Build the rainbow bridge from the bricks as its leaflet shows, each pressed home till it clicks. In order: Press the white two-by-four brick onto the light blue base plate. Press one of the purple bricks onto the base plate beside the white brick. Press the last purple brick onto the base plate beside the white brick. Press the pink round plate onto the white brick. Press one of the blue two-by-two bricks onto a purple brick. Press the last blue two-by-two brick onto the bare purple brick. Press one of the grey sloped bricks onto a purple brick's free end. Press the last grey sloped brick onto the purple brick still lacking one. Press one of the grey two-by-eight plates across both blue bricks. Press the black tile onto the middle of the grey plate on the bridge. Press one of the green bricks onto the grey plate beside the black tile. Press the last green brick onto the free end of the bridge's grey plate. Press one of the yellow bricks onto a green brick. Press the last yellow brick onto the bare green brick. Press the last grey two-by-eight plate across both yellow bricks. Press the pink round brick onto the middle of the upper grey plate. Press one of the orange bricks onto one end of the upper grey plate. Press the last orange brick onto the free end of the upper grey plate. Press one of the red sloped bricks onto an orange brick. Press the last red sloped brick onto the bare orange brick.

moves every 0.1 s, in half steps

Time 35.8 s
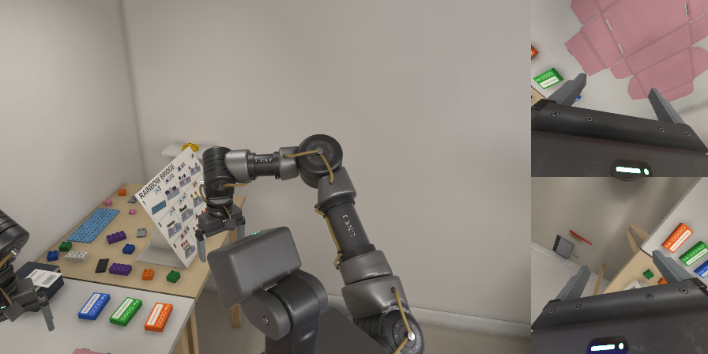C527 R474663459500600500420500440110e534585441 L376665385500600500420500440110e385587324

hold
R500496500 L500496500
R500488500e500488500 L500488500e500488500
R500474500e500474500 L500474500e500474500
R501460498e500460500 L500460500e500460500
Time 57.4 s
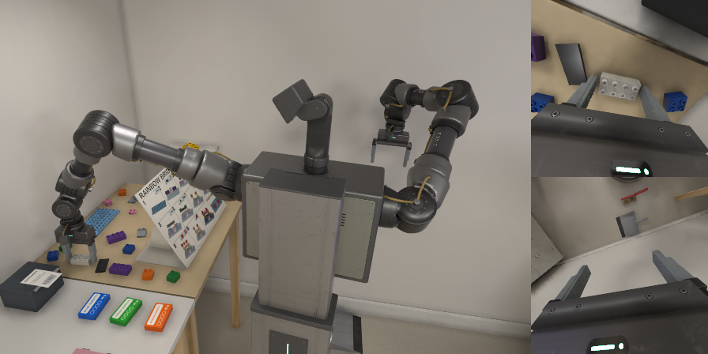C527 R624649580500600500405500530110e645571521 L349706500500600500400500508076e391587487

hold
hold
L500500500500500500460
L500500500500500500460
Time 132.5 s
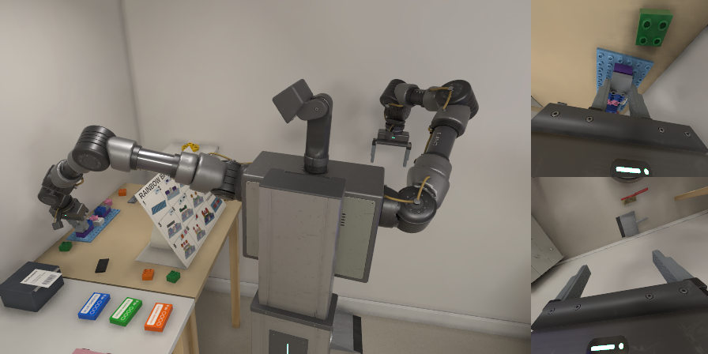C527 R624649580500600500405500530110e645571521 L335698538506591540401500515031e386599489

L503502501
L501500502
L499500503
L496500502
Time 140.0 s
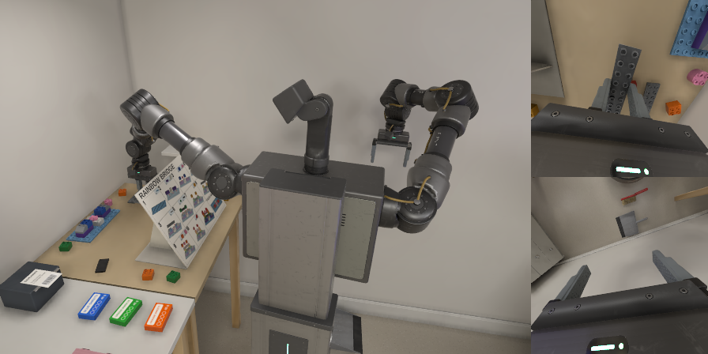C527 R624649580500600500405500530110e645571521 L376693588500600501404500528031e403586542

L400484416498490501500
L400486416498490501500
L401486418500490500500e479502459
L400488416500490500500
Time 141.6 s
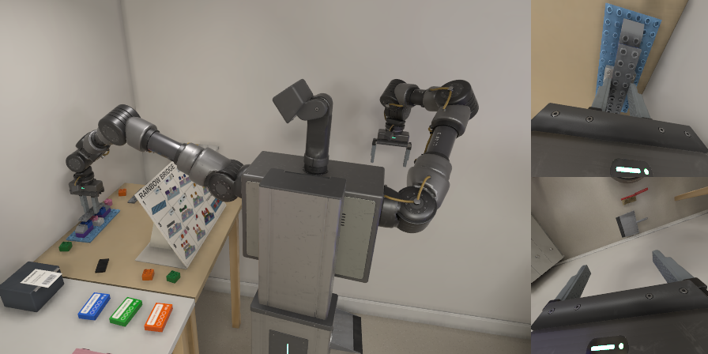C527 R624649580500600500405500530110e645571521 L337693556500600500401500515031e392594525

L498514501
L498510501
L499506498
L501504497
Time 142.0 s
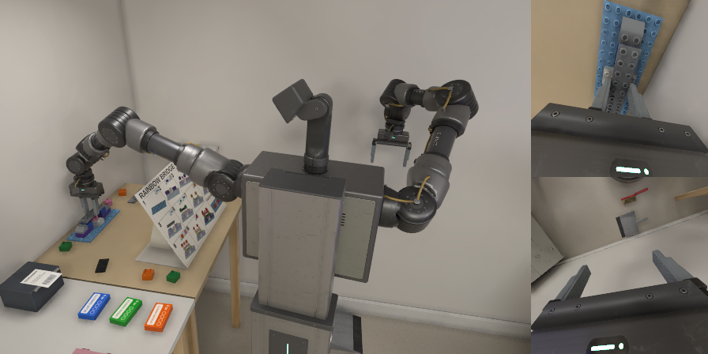C527 R624649580500600500405500530110e645571521 L337695556500600500401500515031e391595525

L504502498
L504502500
L503502503
L499500503
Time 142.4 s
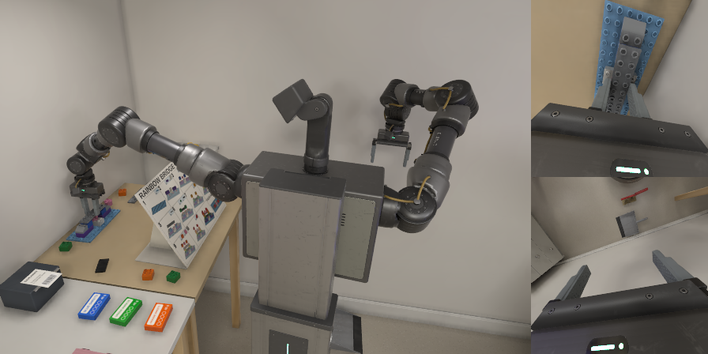C527 R624649580500600500405500530110e645571521 L337695556500600500401500515031e391595525

hold
L496502500
L497502499
L501504497
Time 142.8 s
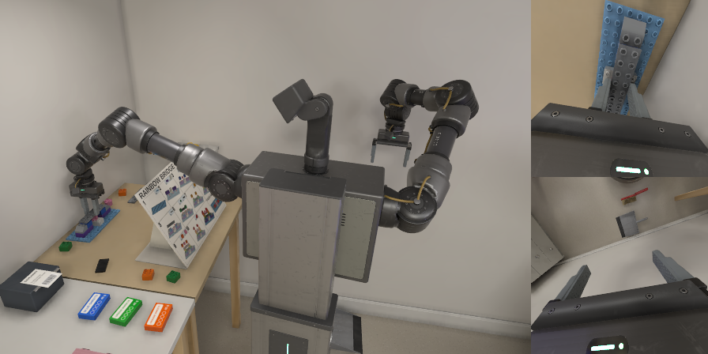C527 R624649580500600500405500530110e645571521 L337695556500600500401500515031e391596525

L501510497
L502518499
L502526499
L502532499
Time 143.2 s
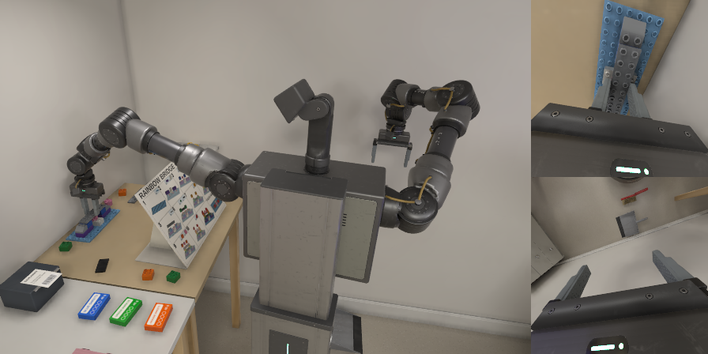C527 R625649580500600500405500530110e645571521 L337695556498600501401498515031e391596525

L502534499
L502530499
L502518499
L501510497
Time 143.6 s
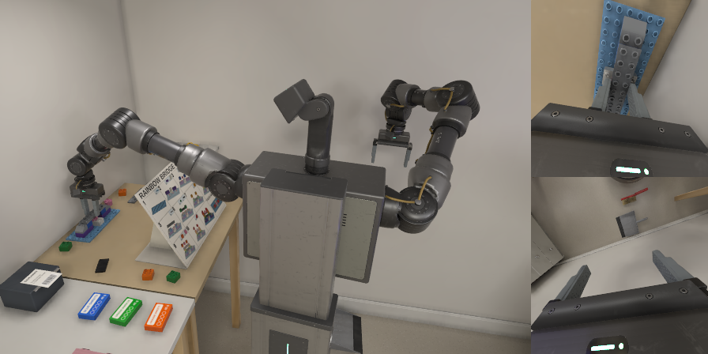C527 R625649580500600500405500530110e645571521 L337696556499600501401498515031e391597525

L501506497
L501502497
hold
hold
L502502499499500498516
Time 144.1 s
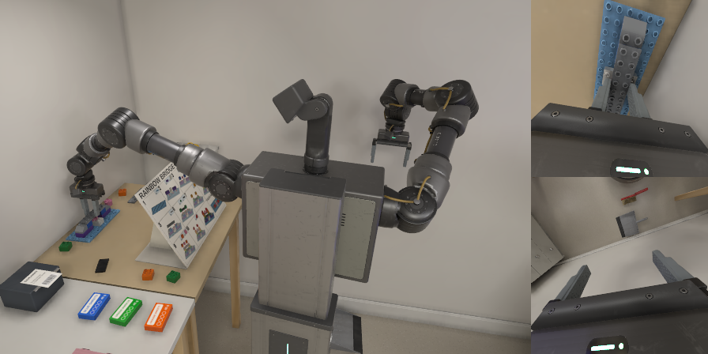C527 R624649580500600500405500530110e645571521 L337696556499600500401499515031e391596525

hold
hold
hold
L500496500
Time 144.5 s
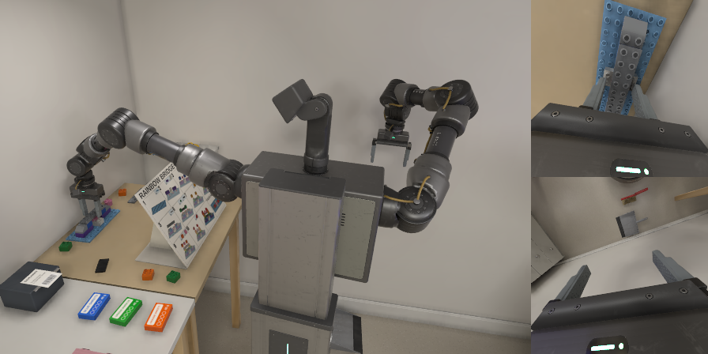C527 R624649580500600500405500530110e645571521 L337697556500600500401500515047e391596525

L500478500
L502456495500498500500
L513446475497494499500
L527450450494490500500
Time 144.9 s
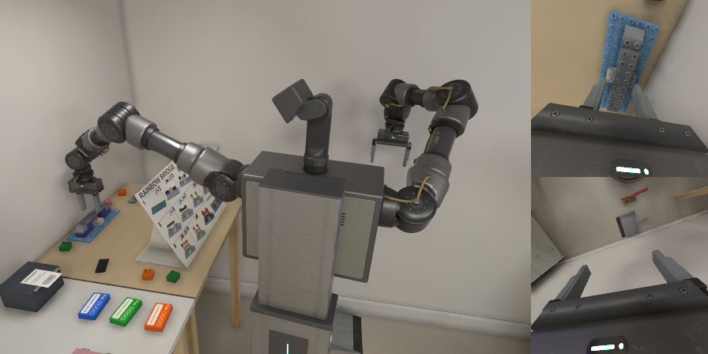C527 R624649580500600500405500530110e645571521 L339689553500600499401500512047e392591523

L541470420491488499500
L551490399491486499500e517440447
L556506388489486500500e516450444
L557512386489484500500e514458445
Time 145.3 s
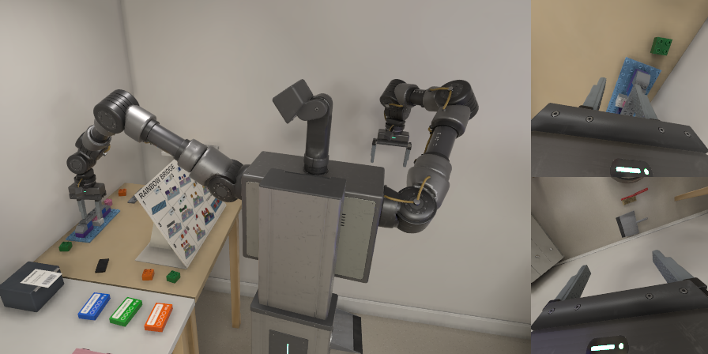C527 R624649580500600500405500530110e645571521 L348687534500600492400500503047e396579513

L558516385488484498500
L558516385488484498500
L557518388488484498500
L554518391489486500500
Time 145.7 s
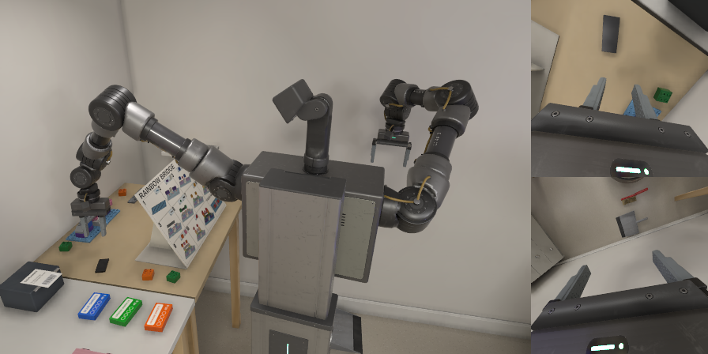C527 R624649580500600500405500530110e645571521 L360691511501599485400500492047e398573502

L548522402491486499500
L542526418491488499500
L530528442493492499500
L518528465496494500500
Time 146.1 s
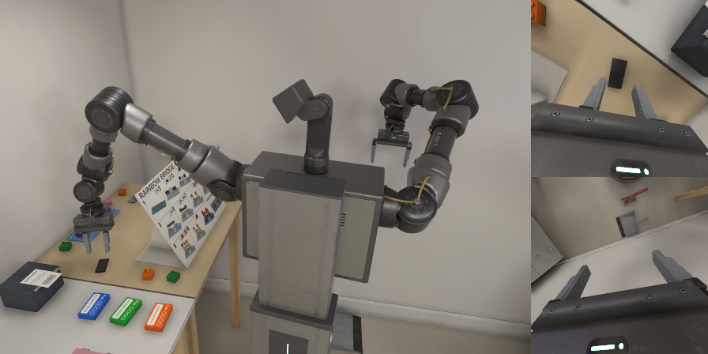C527 R624649580500600500405500530110e645571521 L367696496503598481401500485047e398573496

L509520485497496499500
hold
hold
L500498500
hold
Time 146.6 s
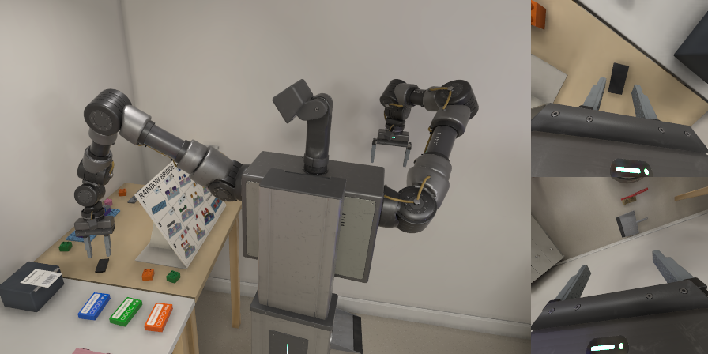C527 R624649580500600500405500530110e645571521 L368697495503598480401500484047e397574496

L501504497
L503514497
L506524498
L504530498
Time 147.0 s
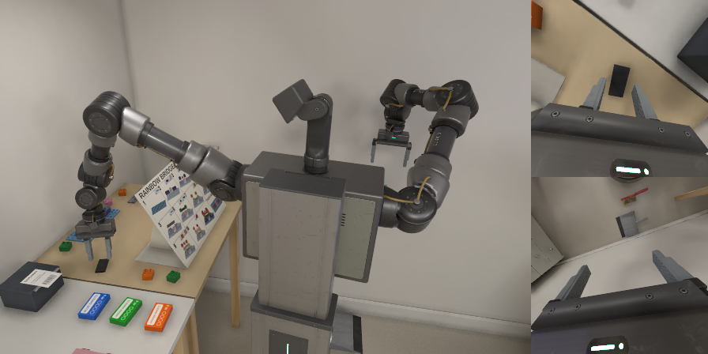C527 R624649580500600500405500530110e645571521 L368701495503598480401500484047e396576496

L502530499
L500528500
L500522500
L499516498
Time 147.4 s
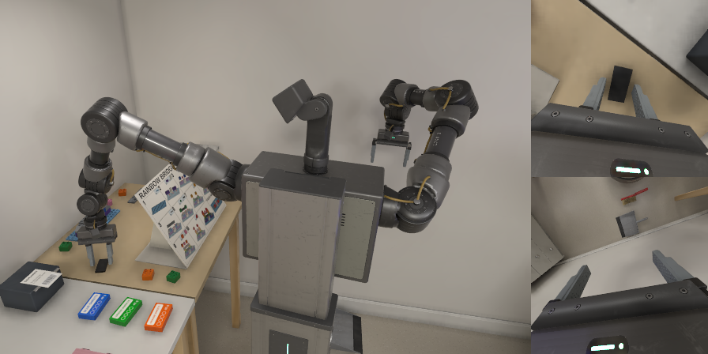C527 R624649580500600500405500530110e645571521 L368706495504598480401500484047e393580496

L500510500
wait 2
L500500500
hold
L500500500500500500460
L500500500500500500460
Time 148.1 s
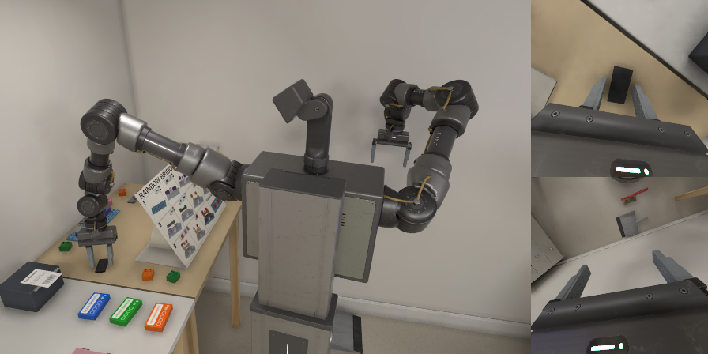C527 R624649580500600500405500530110e645571521 L368707495503598480401500484047e393581497

L500500500500498500460
L500500500500500500460
L502500499500500500500
hold
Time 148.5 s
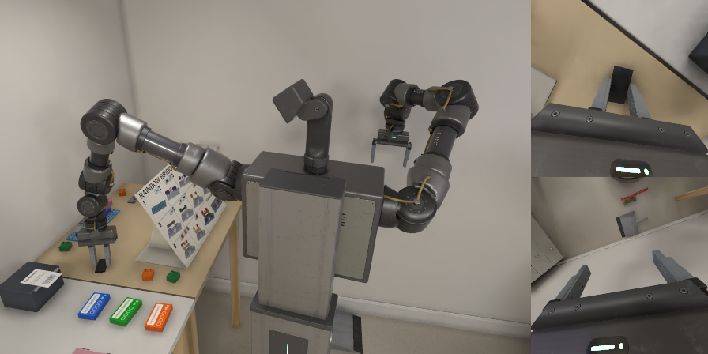C527 R624649580500600500405500530110e645571521 L368707495503598480401500483031e393582497

L500496500
L500478500
L497456503
L489440522500504500500
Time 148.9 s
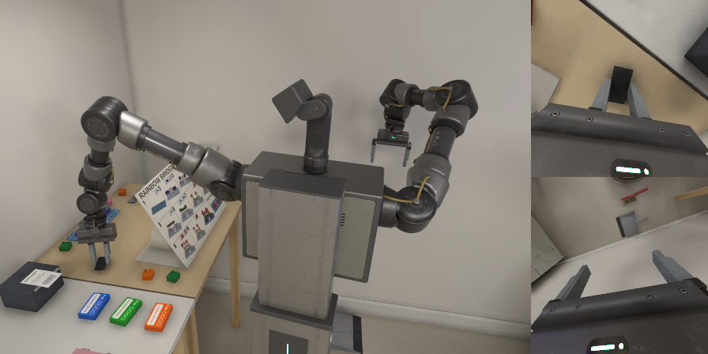C527 R624649580500600500405500530110e645571521 L368703495503598480401500483031e394578496

L476438547500510500500
L460450577500514500500
L448466599498516501500
L442478611500516500500
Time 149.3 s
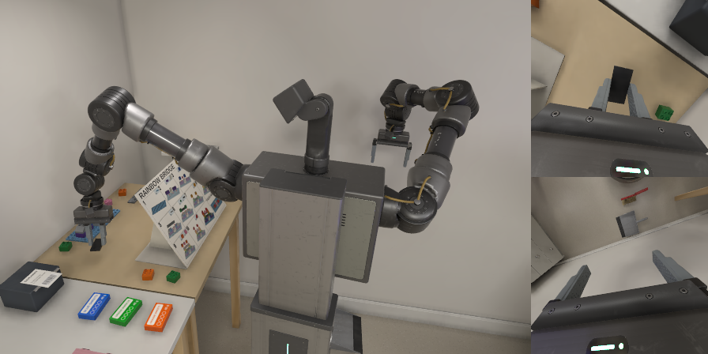C527 R624649580500600500405500530110e645571521 L362693508502598479400500491031e397574503

L442482615500516500500
L443482612500516500500
L443482612500516500500e498536585
L443484612500516500500
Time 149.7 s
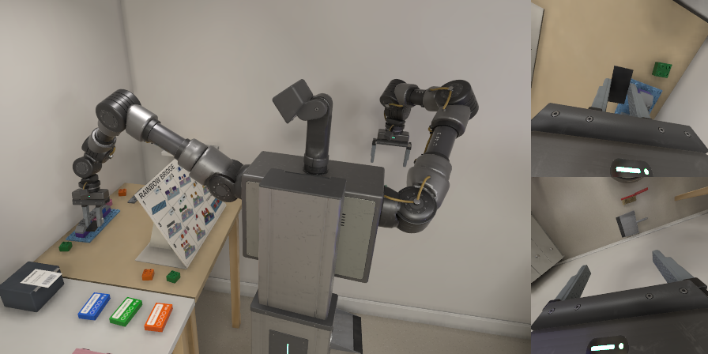C527 R624649580500600500405500530110e645571521 L350689530500598479400500502031e396580519

L443486612501516502500
L449494601501514502500
L455500586501512502500
L469512561502510499500
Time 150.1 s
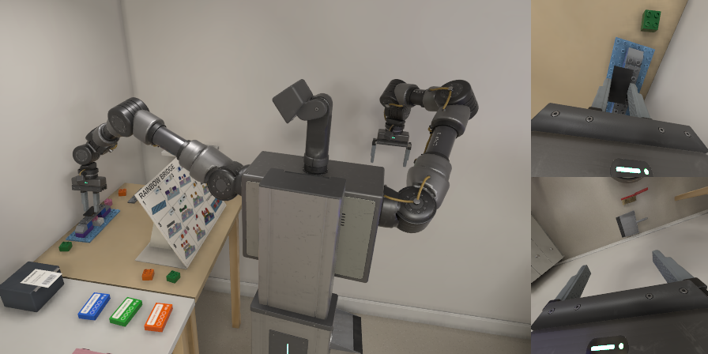C527 R624649580500600500405500530110e645571521 L340687551498598479401500512031e397591535

L479518539
L490516517
L496506506501502502500
hold
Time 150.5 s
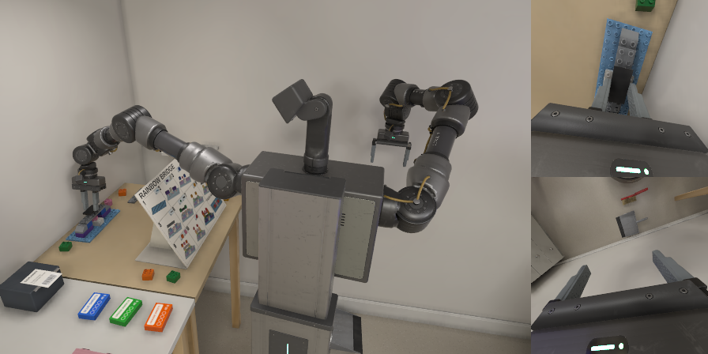C527 R624649580500600500405500530110e645571521 L337690556497598479401500515031e396597539

hold
hold
hold
L500508500
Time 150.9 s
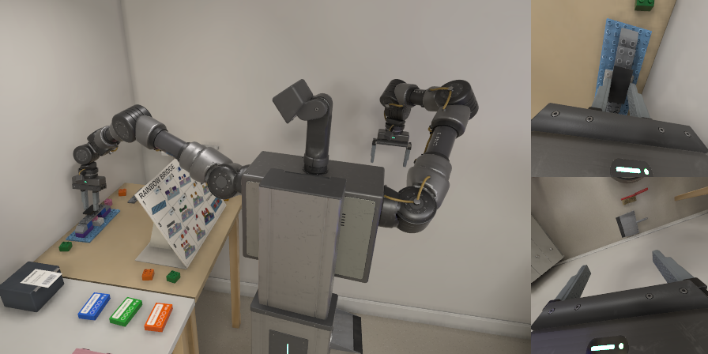C527 R624649580500600500405500530110e645571521 L337690556497598480401500515031e396597539

L500514500
L500514500
L498510501
L499506498
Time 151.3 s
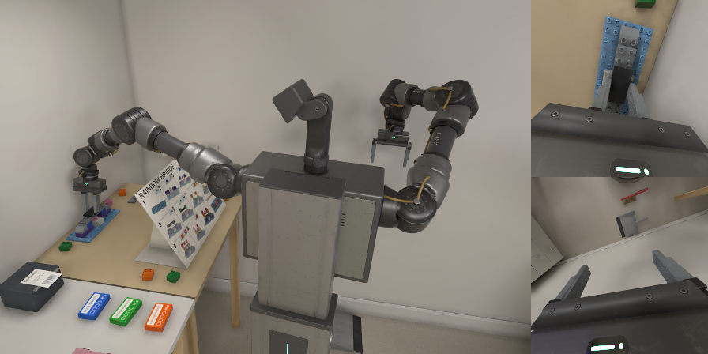C527 R624649580500600500405500530110e645571521 L337693556497598479401500515031e396599539

L500504496
L503500497
L504500500
L502500504
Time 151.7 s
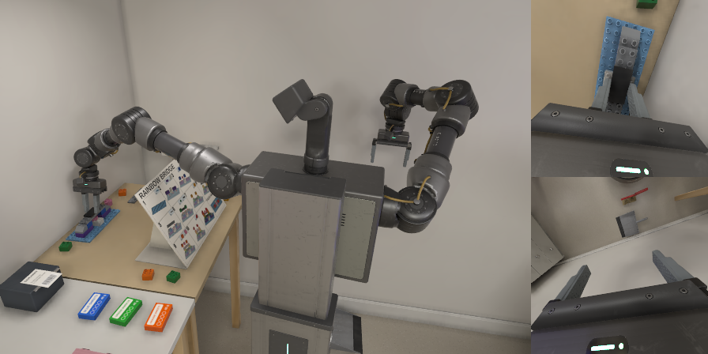C527 R624649580500600500405500530110e645571521 L337693556497598480401500515031e396599539

hold
L496500502
L497500499
L499502498
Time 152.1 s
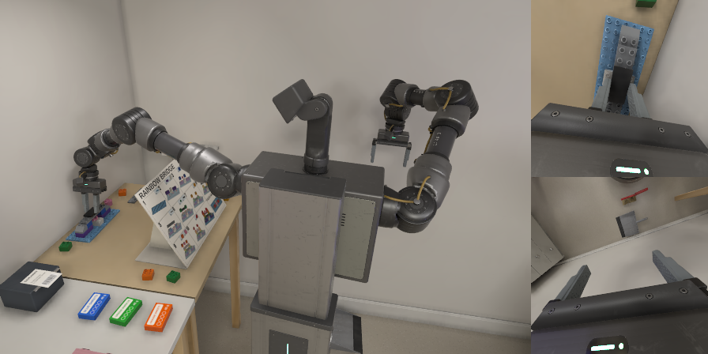C527 R624649580500600500405500530110e645571521 L337693556497598480401500515031e396599539

L501504497
L502510499
L501518497
L501524497502500499500
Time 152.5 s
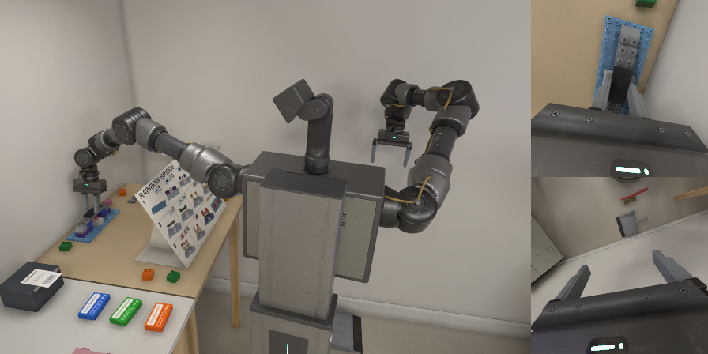C527 R625649580500600500405500530110e645571521 L337693556496598480401499515031e396599539

L501530497
L501532497
L501528497
L501516497498500496500
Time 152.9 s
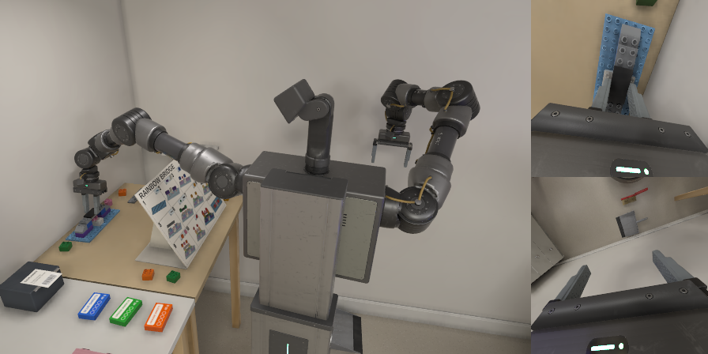C527 R625649580500600500405500530110e645571521 L337694556495598481401498515031e395600539

L501508497
L502504499
L502502499
hold
hold
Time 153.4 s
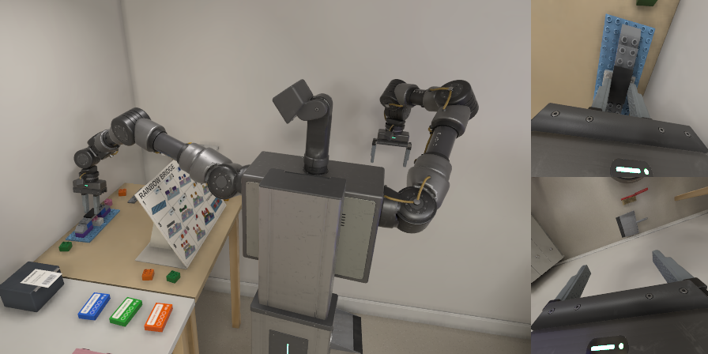C527 R624649580500600500405500530110e645571521 L337694556496598480401499515031e395599539

L502502499497500499516
hold
hold
hold
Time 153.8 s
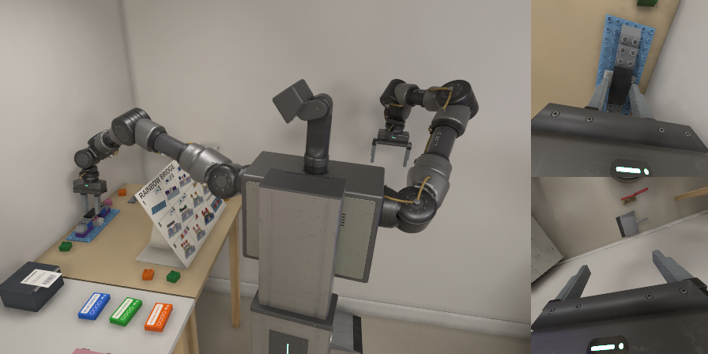C527 R624649580500600500405500530110e645571521 L337694556497598480401500515045e395600539

L500498500500500500500
hold
L500494500
L499478498
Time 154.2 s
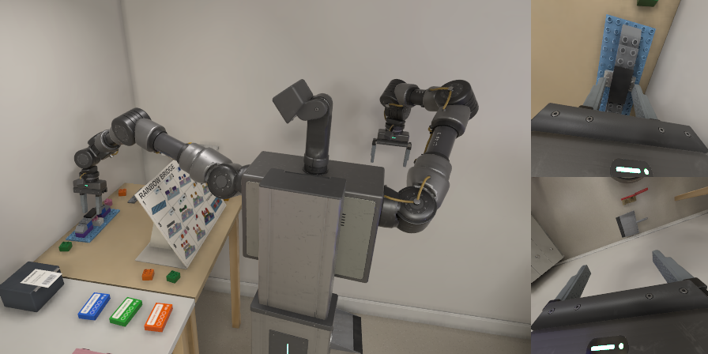C527 R624649580500600500405500530110e645571521 L337694556497598480401500515047e395600539

L499460498500502500500
L498452490499516503500
L495456478495534504500
L490472459494548507500
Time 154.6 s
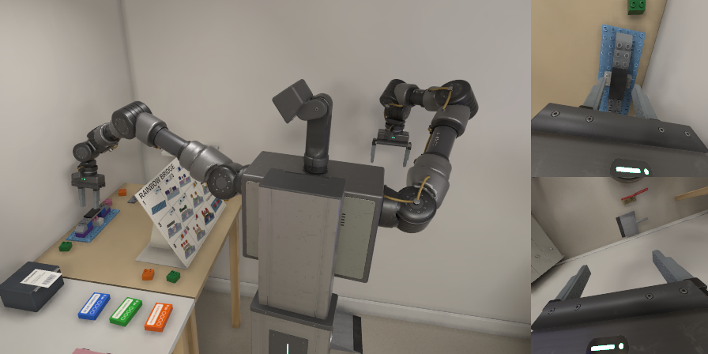C527 R624649580500600500405500530110e645571521 L336686554493598479403499526047e397592538

L485490443494554507500e512450476
L481504434494558507500
L481510432492560508500
L482514436492560508500
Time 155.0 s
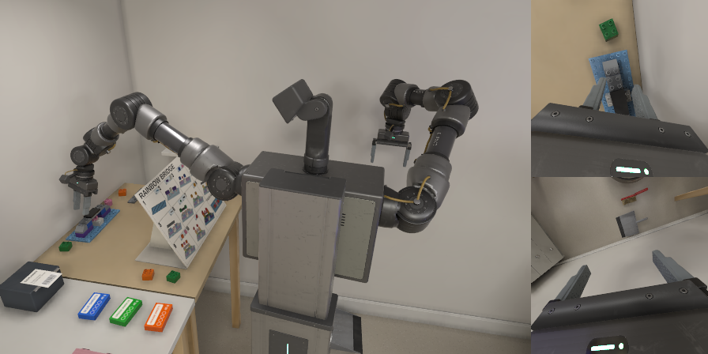C527 R624649580500600500405500530110e645571521 L333686542480596480420496560047e399584532

L483516438494558507500
L483518438494558507500
L483520438494558507500
L484522440493558509500
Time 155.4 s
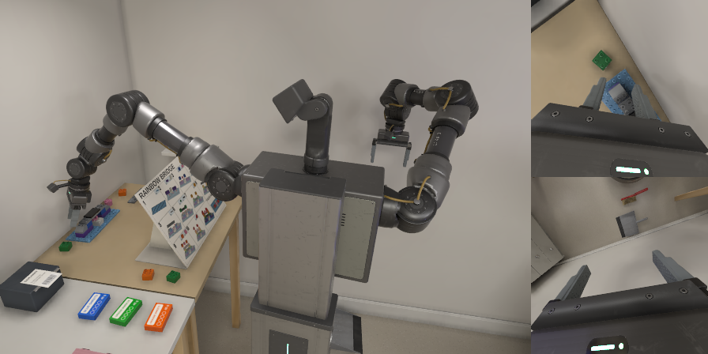C527 R624649580500600500405500530110e645571521 L329689530469594486451497587047e399581527

L483524442493558509500
L486526451494552507500
L488526462496544506500
L494526474495534504500
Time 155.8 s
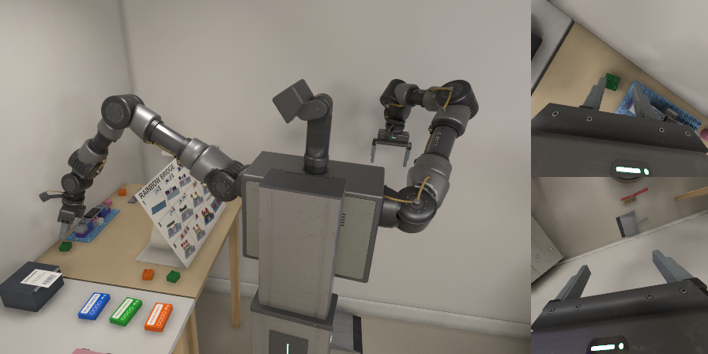C527 R624649580500600500405500530110e645571521 L327694520461592495485499599047e396583523

L497520486497524503500
L498512494
L499506498500504500500
hold
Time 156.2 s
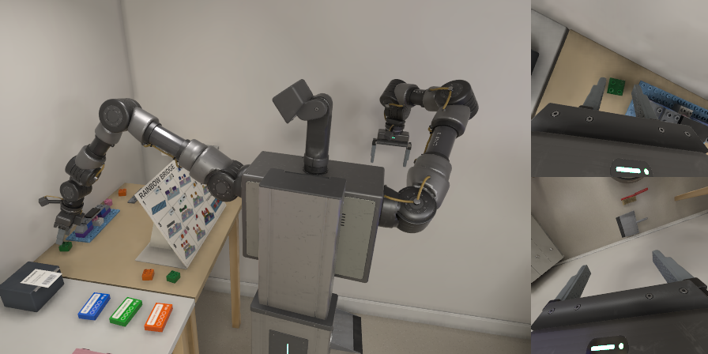C527 R624649580500600500405500530110e645571521 L326697518459591499496500600047e395585522

hold
L503508497
L506518493
L504530494e492522508
